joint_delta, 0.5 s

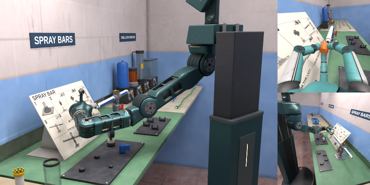R joints -81 56 30 -106 -92 -146, 380 436 172, 72 -69 -9, -62 -56 -55, 20, tips 0 -18 151, 16 10 151, -16 9 151. Torso joints 614. Base. Camera -782 1040 504, 77 -60 -20, -62 -79 -1

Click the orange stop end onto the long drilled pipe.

R500495527500506479497t500528483i466480473m534479472 T479 B500500500
